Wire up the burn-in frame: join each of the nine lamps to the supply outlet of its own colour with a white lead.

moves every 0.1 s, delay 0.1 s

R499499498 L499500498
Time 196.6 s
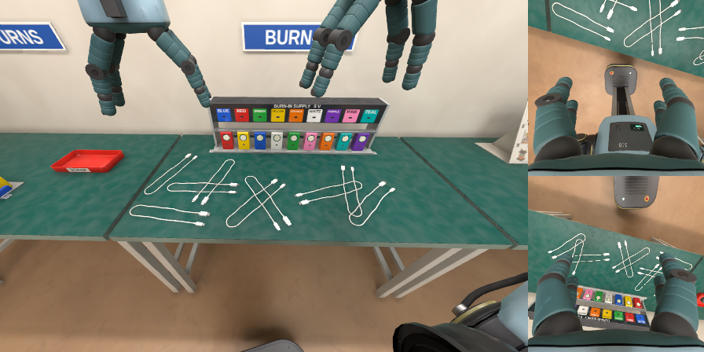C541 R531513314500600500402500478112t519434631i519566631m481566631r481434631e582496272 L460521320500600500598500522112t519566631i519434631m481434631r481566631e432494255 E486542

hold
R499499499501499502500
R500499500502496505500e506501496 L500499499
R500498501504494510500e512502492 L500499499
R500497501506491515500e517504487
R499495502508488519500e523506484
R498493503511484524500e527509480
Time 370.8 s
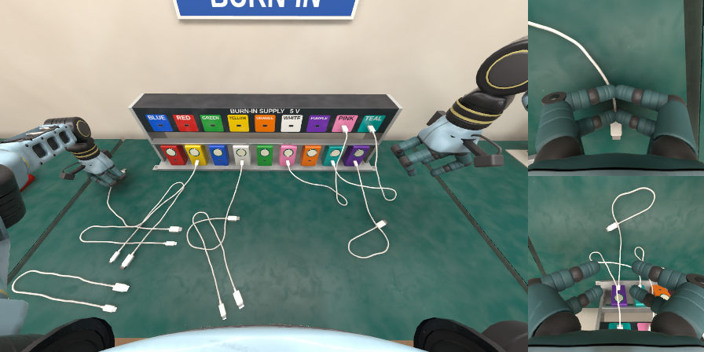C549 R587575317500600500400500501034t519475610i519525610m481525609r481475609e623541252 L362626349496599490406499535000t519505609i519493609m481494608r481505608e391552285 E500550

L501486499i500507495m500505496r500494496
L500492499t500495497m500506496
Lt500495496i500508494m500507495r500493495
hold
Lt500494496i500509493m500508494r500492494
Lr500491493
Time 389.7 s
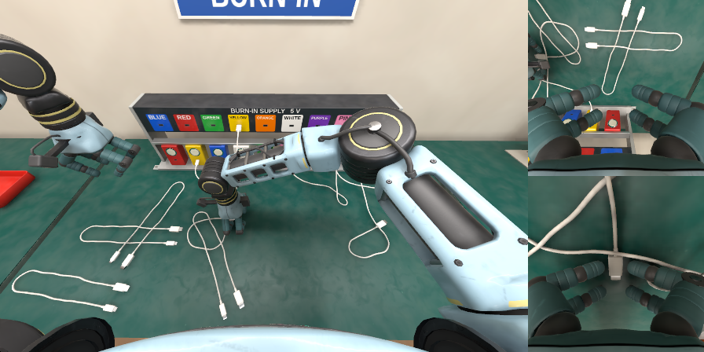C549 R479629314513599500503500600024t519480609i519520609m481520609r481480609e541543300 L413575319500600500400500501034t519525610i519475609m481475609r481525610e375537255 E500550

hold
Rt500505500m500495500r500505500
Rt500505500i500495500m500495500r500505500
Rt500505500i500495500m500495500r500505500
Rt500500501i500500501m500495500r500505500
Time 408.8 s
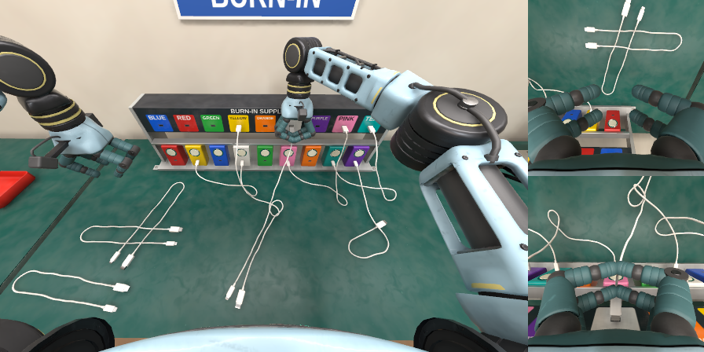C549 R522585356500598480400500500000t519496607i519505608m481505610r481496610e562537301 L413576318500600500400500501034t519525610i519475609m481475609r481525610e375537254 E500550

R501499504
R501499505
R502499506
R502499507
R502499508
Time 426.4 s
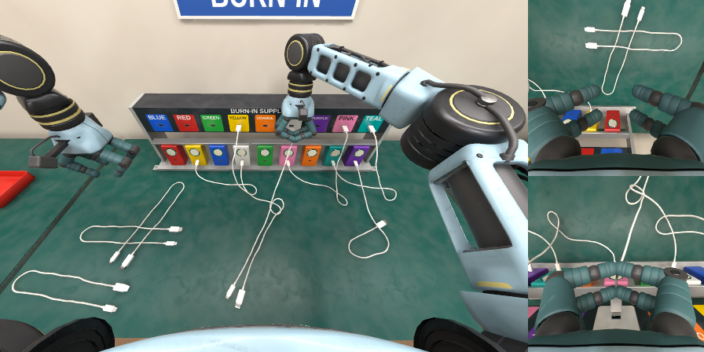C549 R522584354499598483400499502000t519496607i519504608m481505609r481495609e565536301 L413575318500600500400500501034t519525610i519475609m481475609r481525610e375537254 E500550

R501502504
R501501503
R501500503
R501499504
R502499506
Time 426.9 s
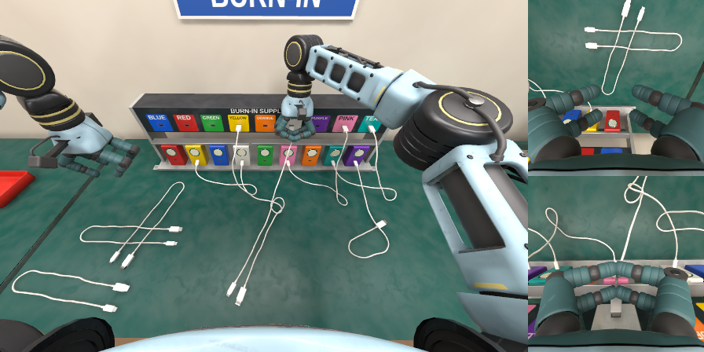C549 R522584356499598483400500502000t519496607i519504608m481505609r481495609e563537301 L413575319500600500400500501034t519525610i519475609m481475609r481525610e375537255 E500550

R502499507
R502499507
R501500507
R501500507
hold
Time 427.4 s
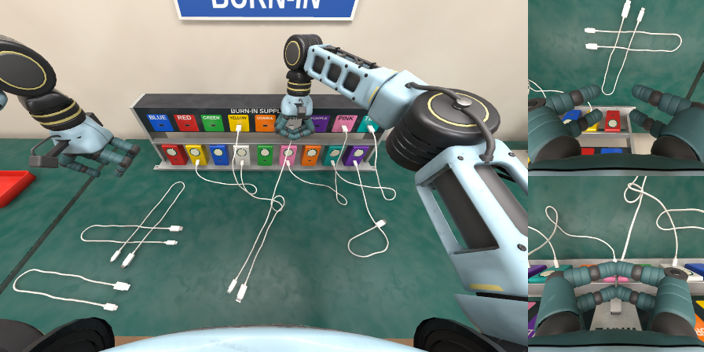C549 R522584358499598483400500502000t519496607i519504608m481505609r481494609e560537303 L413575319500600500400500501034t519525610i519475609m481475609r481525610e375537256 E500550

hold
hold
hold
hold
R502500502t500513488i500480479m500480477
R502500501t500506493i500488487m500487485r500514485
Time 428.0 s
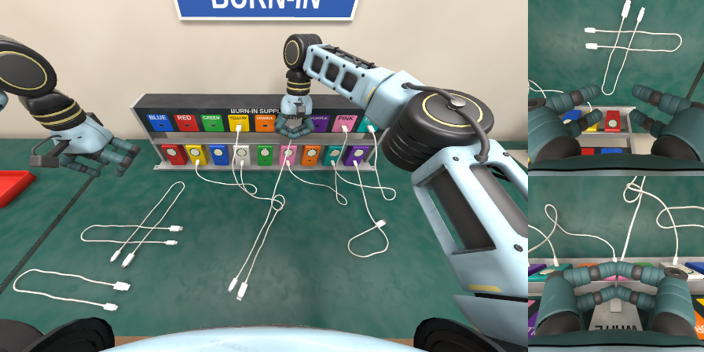C549 R522584359499599483400500502000t519496607i519504608m481505609r481494609e559537302 L413575319500600500400500501034t519525610i519475609m481475609r481525610e375537256 E500550

R502500500t500492500i500505498m500504496r500496496
Rt500481502i500519501m500518500r500482500
Ri500520503m500521501r500479501
R501499497t500487502m500521503r500479503
R501498489501500500500m500510501r500490501
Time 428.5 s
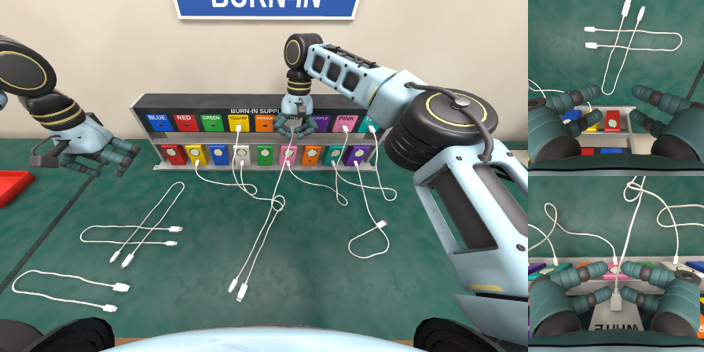C549 R522584359499599483400500502020t519480609i519517608m481517608r481483608e560537301 L413576319500600500400500501034t519525610i519475609m481475609r481525610e375537254 E500550

R501497481m500502500r500497500
R500496470502498500500r500500501
R498496460501495500500e537493492
R493499449501486501500e535493492
R487503442501476501500e530496492
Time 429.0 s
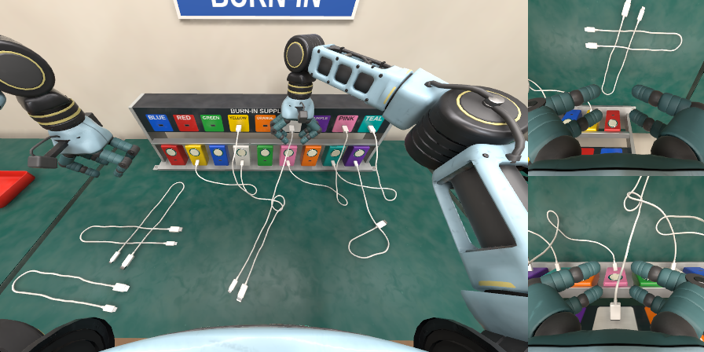C549 R521583350500599485400500500033t519475609i519524610m481525609r481475610e572535299 L413575318500600500400500501034t519525610i519475609m481475609r481525610e374537254 E500550

R482509444501466501500e518498495
R478513449501459500500
R475516456501454500500r500500499
R474518460500452501500
R473518462500452501500
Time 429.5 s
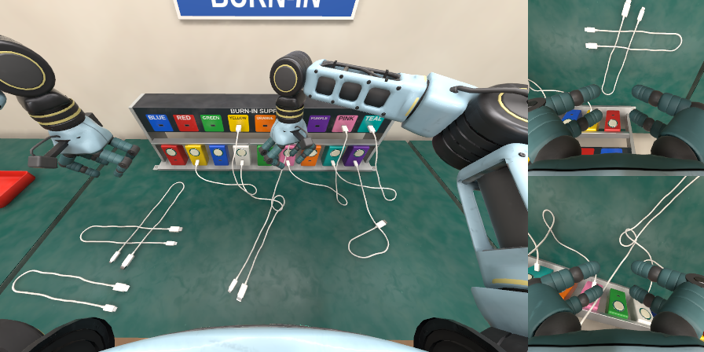C549 R514587332505599489409500459033t519475609i519524610m481525609r481475610e577535298 L413575319500600500400500501034t519525610i519475609m481475609r481525610e374537254 E500550

R474518463500452502500e486507505
R474518463501452502500e487505504
R474518463501451502500
R474519463501451502500
R473519463500452502500
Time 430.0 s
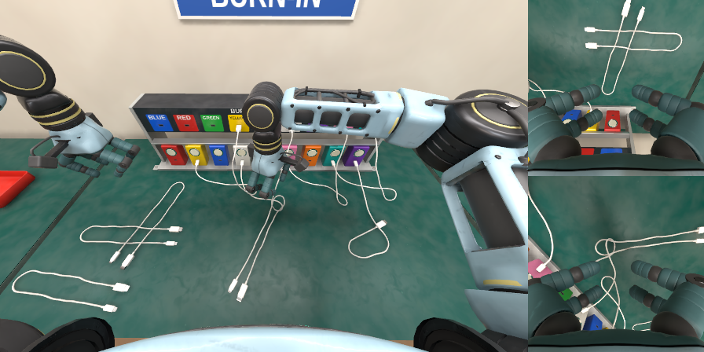C549 R502595317510599496458500409033t519475609i519525610m481525609r481475609e571538300 L413576319500600500400500501034t519525610i519475609m481475609r481525610e375537254 E500550

R474519464500452502500
R474518464499452502500e479509504
R474518464499452502500e478507503
R474518463499452502500
R474518464499452502500
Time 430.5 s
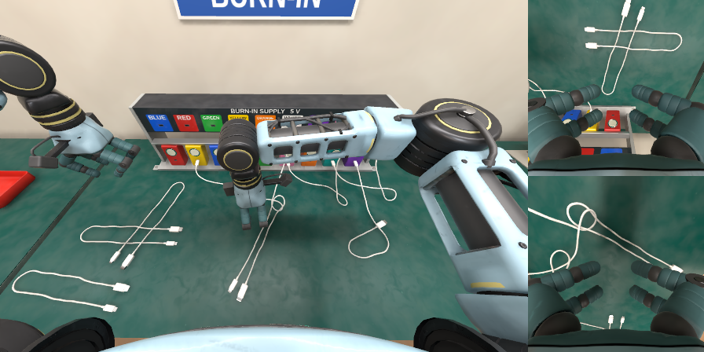C549 R492602303509600501522499403033t519475609i519525610m481525609r481475609e562541302 L413576319500600500400500501034t519525610i519475609m481475609r481525610e375537255 E500550

R474518464499452502500
R474518464499452502500
R475518464499452502500
R476517466499454502500
R478516469499458501500e475508498
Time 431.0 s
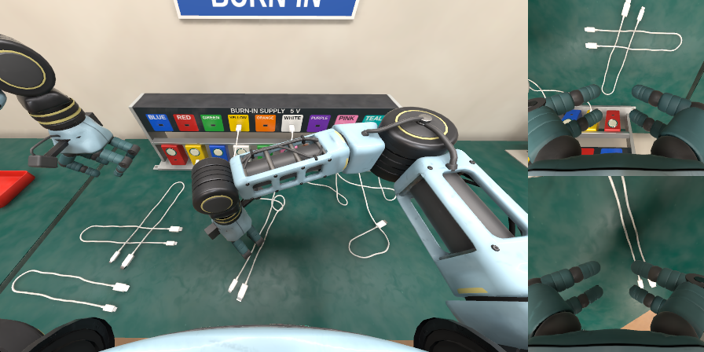C549 R482609291505600504573499431033t519475609i519525610m481525609r481475609e554545302 L413575319500600500400500501034t519525610i519475609m481475609r481525610e375537255 E500550

R482513474499466501500e477506497
R486510480500474501500e482502497
R492506487500484501500e489502498
R497502493500491501500
hold
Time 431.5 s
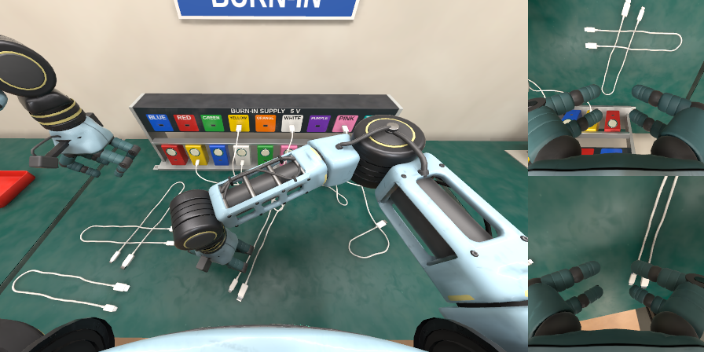C549 R475614282502600505596500471033t519475609i519525610m481525609r481475609e546547302 L413575319500600500400500501034t519525610i519475609m481475609r481525610e375537255 E500550

hold
R500500499500500500500
hold
hold
hold
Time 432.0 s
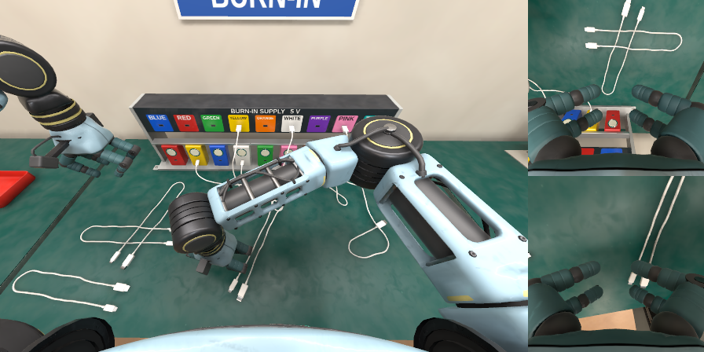C549 R474614282502600505596500473033t519475609i519525610m481525609r481475609e545547301 L413576319500600500400500501034t519525610i519475609m481475609r481525610e375537255 E500550

B501505500
B502513500
B504523500
B506532500
B507540499
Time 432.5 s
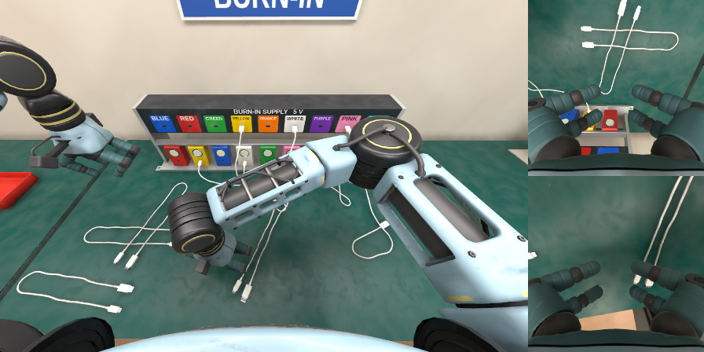C549 R473614282501600505596500473033t519475609i519525610m481525609r481475609e542547302 L413575319500600500400500501034t519525610i519475609m481475609r481525610e372537255 E500550

B508547499
B509553499
B510557500
B511559500
B511560500
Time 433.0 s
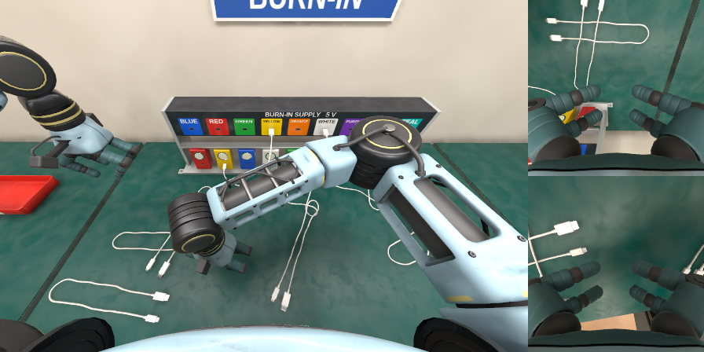C549 R474614282502600505596500473033t519475609i519525610m481525609r481475609e542547302 L413576319500600500400500501034t519525610i519475609m481475609r481525610e371537255 E500550

B511560499
B510557499
B509553499
B508548500
B507541500
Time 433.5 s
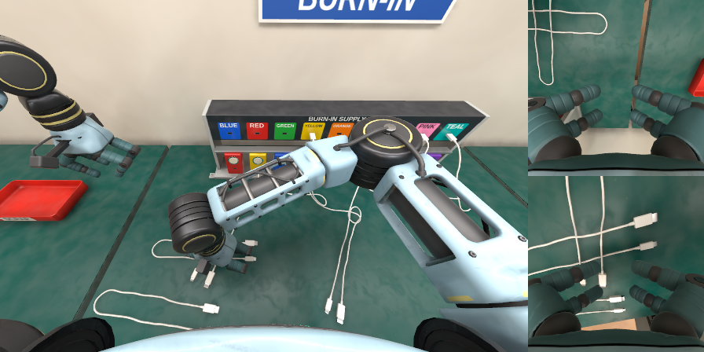C549 R474614281502600505596500473033t519475609i519525610m481525609r481475609e544547302 L414576319500600500400500501034t519525610i519475609m481475609r481525610e373537255 E500550

B506533500
B505525500
R503499499 B503516500
hold
hold
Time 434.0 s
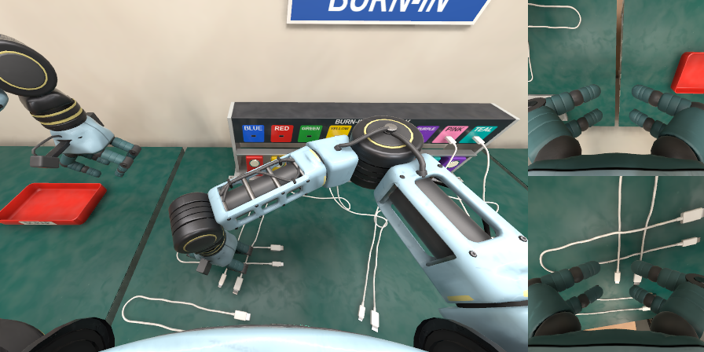C549 R475614281502600505596499473033t519475609i519525610m481525609r481475609e547547301 L414576319500600500400500501034t519525610i519475609m481475609r481525610e376537255 E500550

hold
hold
hold
hold
hold
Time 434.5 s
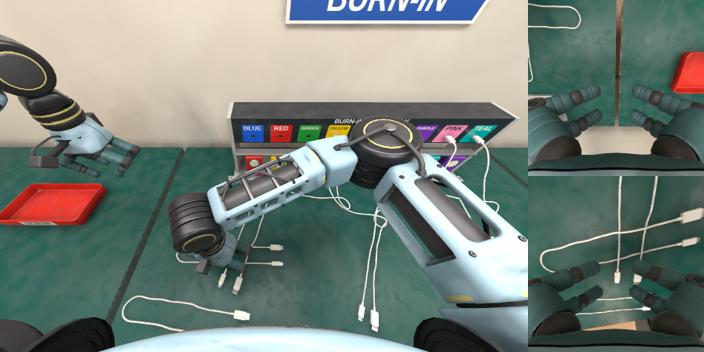C549 R474614282502600505596500473033t519475609i519525610m481525609r481475609e545547301 L413576319500600500400500501034t519525610i519475609m481475609r481525610e375537255 E500550

hold
hold
hold
hold
hold
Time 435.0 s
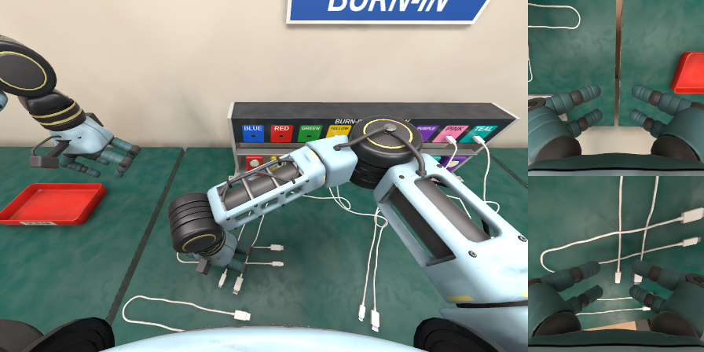C549 R474614282502600505596500473033t519475609i519525610m481525609r481475609e545547301 L413576319500600500400500501034t519525610i519475609m481475609r481525610e375537255 E500550

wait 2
R502507499501501500500t500505500i500496500m500495500r500505500
R503516498502502500500
R504526497503503499500t500505500i500494500m500495500r500505500
R505531497503504499500t500505500i500494500m500495500r500505500
R504530497503503499500t500501500i500499499m500499500r500501500
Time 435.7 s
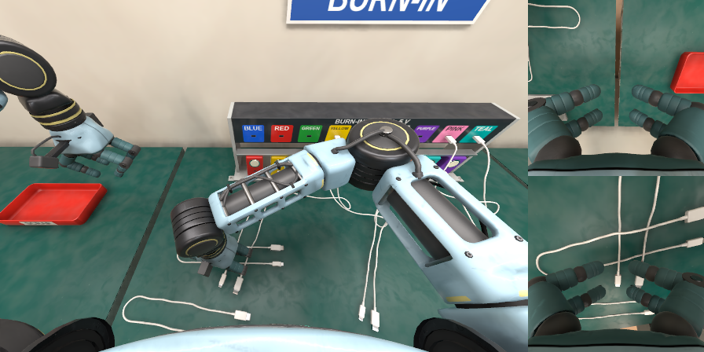C549 R475619281503600507596500471023t519480609i519520610m481520609r481480609e544550301 L413576319500600500400500501034t519525610i519475609m481475609r481525610e375537255 E500550

R503526498t500505497i500494496m500493496r500507496
R502520499502501500500t500502500i500498500m500497500r500503500
R501515499t500504498i500493497m500494497r500506497
R501511499t500499501i500501501m500501501r500499501
R501508499t500499501i500501501m500501502r500499502
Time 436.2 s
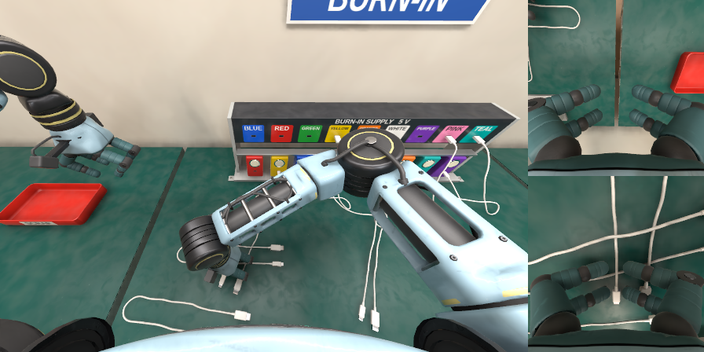C549 R475628281504600509595500468012t519485608i519514607m481514607r481486607e543553301 L413576319500600500400500501034t519525610i519475609m481475609r481525610e375537255 E500550

Rm500502502r500498502
hold
hold
R502500500t500505500i500495500m500496501r500504501
R502499501
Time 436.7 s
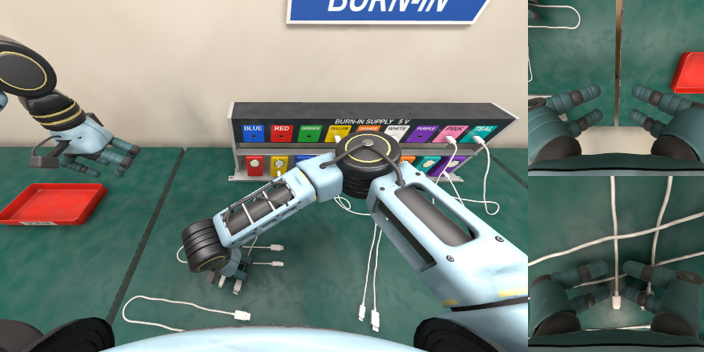C549 R475630281503600509595500468015t519484609i519516609m481515608r481485608e543554301 L413576319500600500400500501034t519525610i519475609m481475609r481525610e375537255 E500550

Rt500505500m500496501r500504501
R502499501t500505500i500495500m500495500r500505500
Rt500505500i500495500m500495500r500505500
Rt500505500m500495500r500505500
Rt500504500i500495500m500495500r500505500
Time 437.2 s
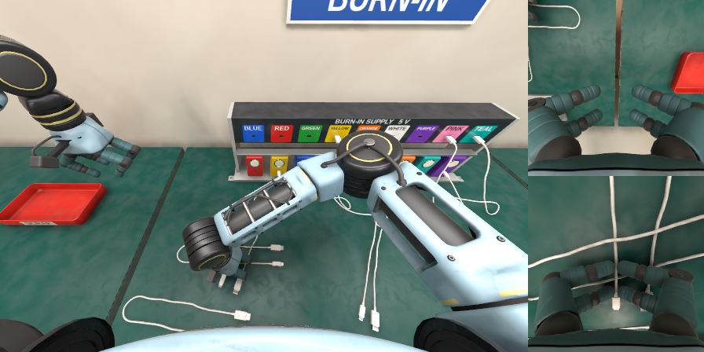C549 R476630282503600509595500468000t519493609i519508609m481508609r481492609e543553301 L413576319500600500400500501034t519525610i519475609m481475609r481525610e375537255 E500550

Rt500505500i500495500m500497500r500501500
Rt500505500i500495500m500500499r500500499
Rt500506499i500494499m500500499
R501497499t500503498i500495498m500499499r500501499
R501493499t500504496i500493495m500494497r500506497
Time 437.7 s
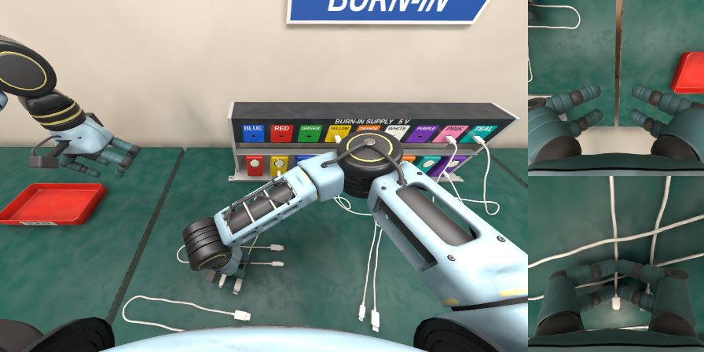C549 R476630282503600509595500468000t519495612i519507612m481508609r481492609e543553301 L413576319500600500400500501034t519525610i519475609m481475609r481525610e375537255 E500550

R501486499i500493494
R501481499t500505496
R501479499
R500481499
R501487499
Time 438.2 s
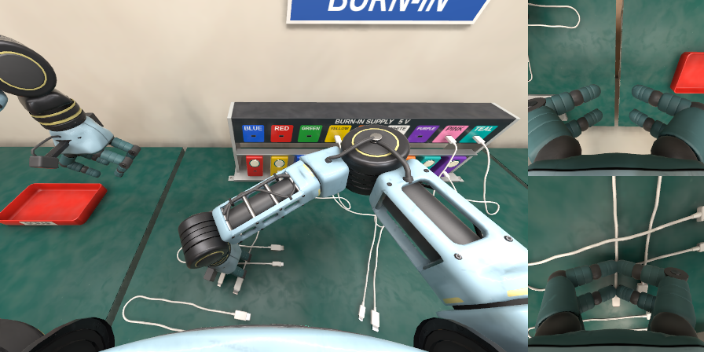C549 R476623281503599510595500468000t519495611i519506611m481507610r481493609e544551301 L413576319500600500400500501034t519525610i519475609m481475609r481525610e375537255 E500550

hold
hold
hold
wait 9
R501508499
R501516499
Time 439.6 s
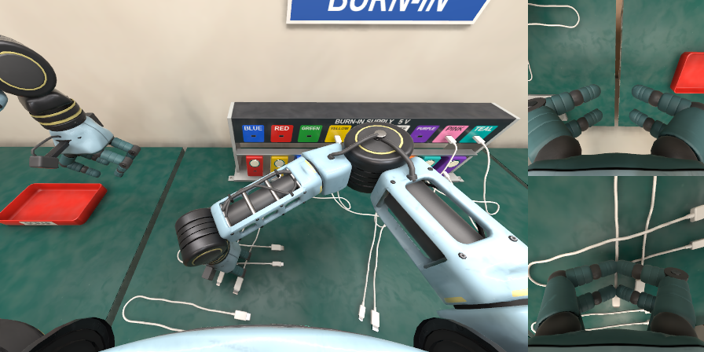C549 R476622281503599509595500468000t519495611i519506611m481507610r481493609e544550301 L413576319500600500400500501034t519525610i519475609m481475609r481525610e375537255 E500550

R501521499
R501520500
R501515499
R500510500
R500505499
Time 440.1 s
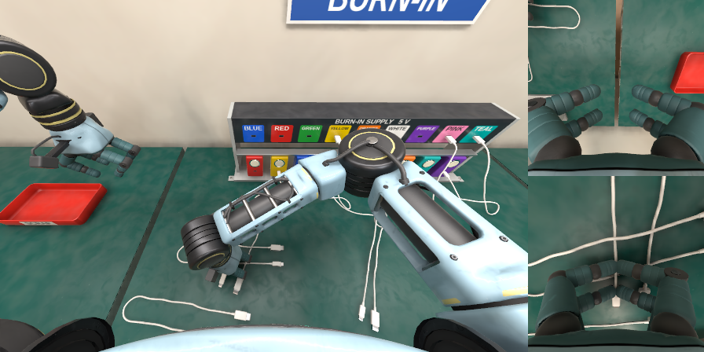C549 R476629282504599509595500468000t519495611i519506611m481507610r481493609e543553301 L413576319500600500400500501034t519525610i519475609m481475609r481525610e375537255 E500550

hold
hold
hold
hold
Rt500502497i500497496m500498497r500502497
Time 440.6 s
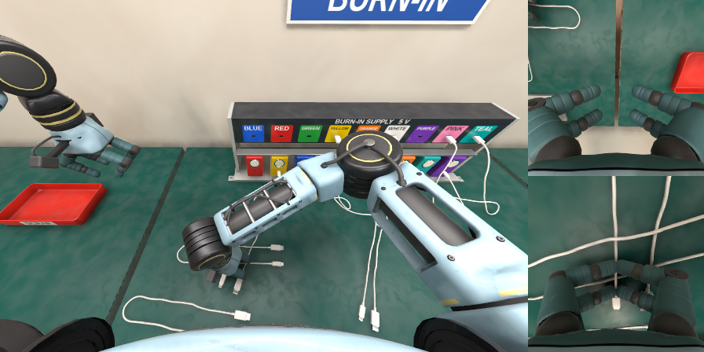C549 R476630282503599509595500468000t519495611i519506611m481507610r481493610e543554301 L413576319500600500400500501034t519525610i519475609m481475609r481525610e375537255 E500550

Rt500496498i500502498m500502499r500498499
Rt500493499i500505499m500505500r500495500
Rt500493499i500505499m500505500
Ri500504500m500504500r500496500
Rr500498500
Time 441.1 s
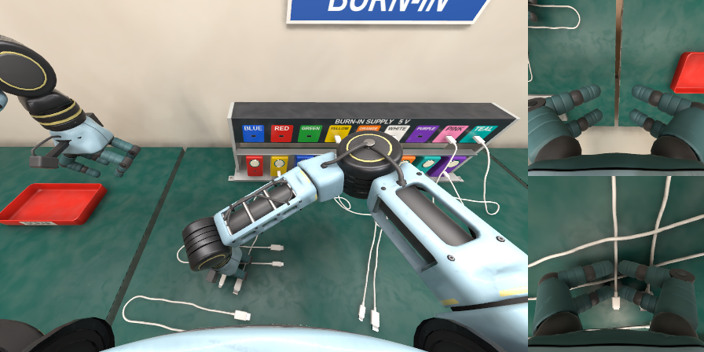C549 R476630282503599509595500468006t519489609i519511609m481511609r481489609e543554301 L413576319500600500400500501034t519525610i519475609m481475609r481525610e375537255 E500550

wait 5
Rt500505500i500495500m500495500r500505500
hold
Rt500505500i500495500m500495500r500505500
Rt500505500i500495500m500495500r500505500
Rt500502499i500497498m500497498r500503498
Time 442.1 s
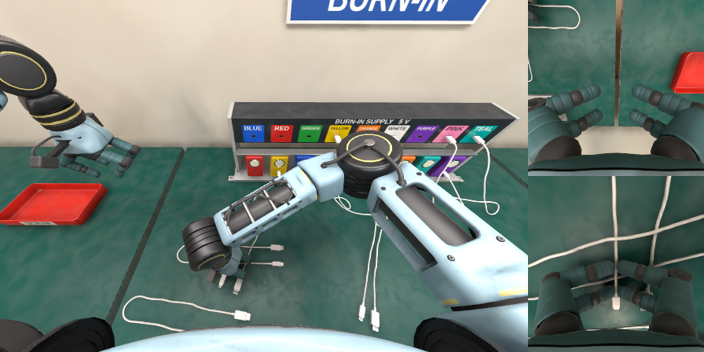C549 R476630282503599509595500468000t519492609i519508609m481508609r481491609e543554301 L413576319500600500400500501034t519525610i519475609m481475609r481525610e375537255 E500550

Rt500503498i500495497m500495497r500505497
Rr500505496
Rm500495497
Rr500505497
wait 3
R501498499
R501495499
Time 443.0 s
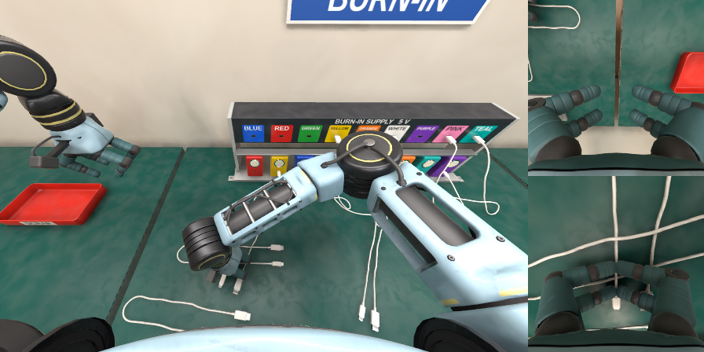C549 R476630282503599509595500468000t519494608i519506609m481507609r481493609e543554301 L413576319500600500400500501034t519525610i519475609m481475609r481525610e375537255 E500550

R501489499
R501483499
R501480499
R501480500
R501484500
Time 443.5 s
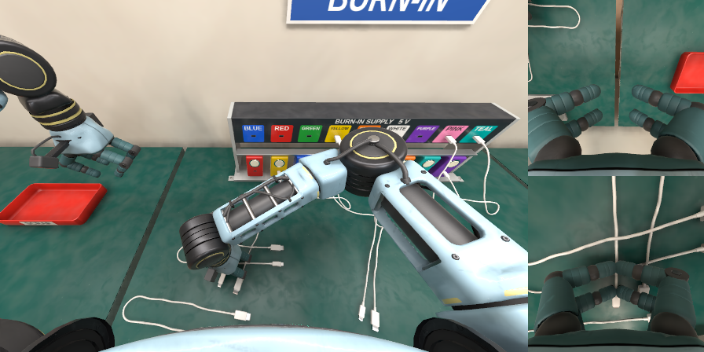C549 R476625282503599510595500468000t519494608i519506609m481507609r481493609e544551301 L413576319500600500400500501034t519525610i519475609m481475609r481525610e375537255 E500550

R501489499
hold
hold
hold
hold
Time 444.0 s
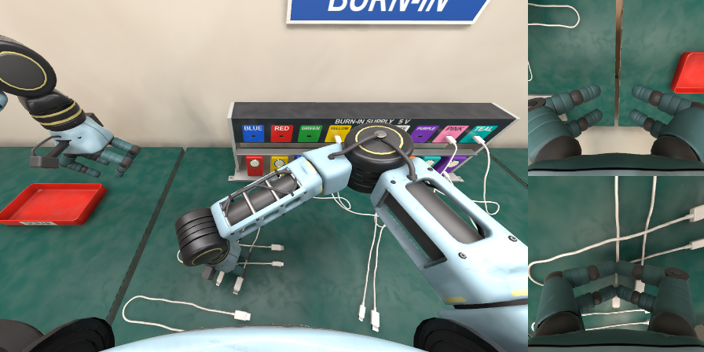C549 R476621282503599509595500468000t519494608i519506609m481507609r481493609e544550301 L413576319500600500400500501034t519525610i519475609m481475609r481525610e375537255 E500550

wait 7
R501508499e497500499
R501515499
R501519499
R501519499
R501515500
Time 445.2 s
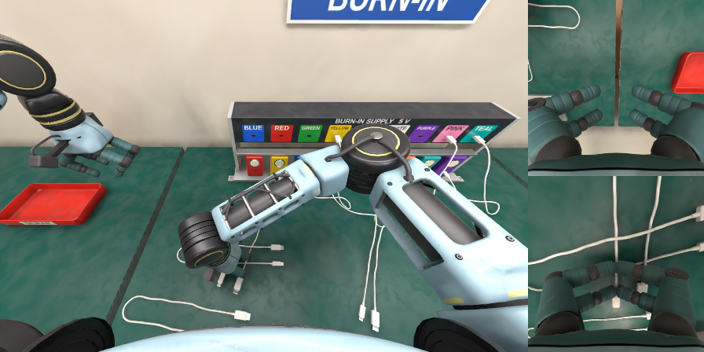C549 R476626282504599509595500468000t519494608i519506609m481507609r481493609e544551301 L413575319500600500400500501034t519525610i519475609m481475609r481525610e375537255 E500550

R501511499
R500506499
hold
hold
R501500499
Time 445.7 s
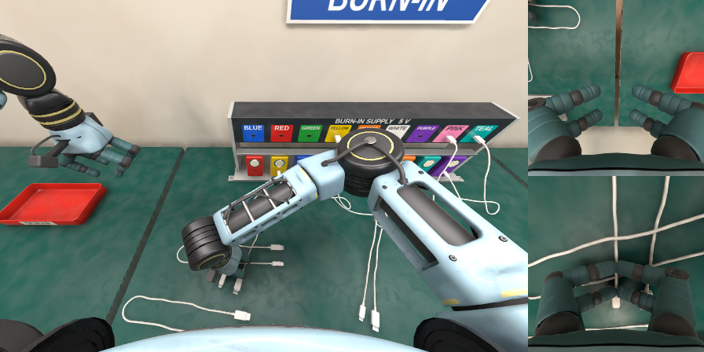C549 R476629282503599509595500468000t519494608i519506609m481507609r481493609e543553301 L413575319500600500400500501034t519525610i519475609m481475609r481525610e375537255 E500550

hold
hold
Rt500501499i500498498m500497497r500503497
Rt500493501i500506500m500506500r500494500
Rt500485501i500516501m500515500r500485500
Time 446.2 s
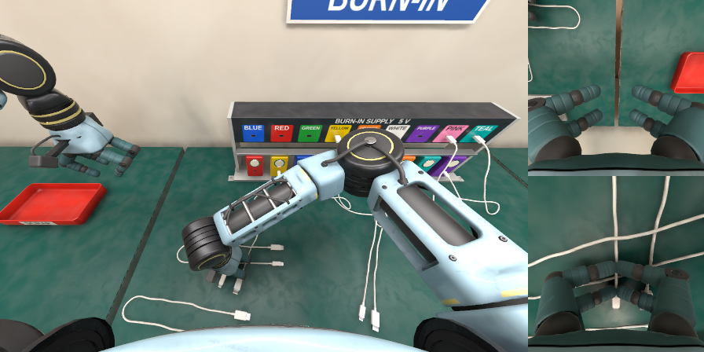C549 R476629282503599509595500468000t519492609i519507609m481508609r481492609e543553301 L413575319500600500400500501034t519525610i519475609m481475609r481525610e375537255 E500550

Rt500483501i500518501m500517501r500483501
Rm500513500r500487500
Rt500494500
hold
hold
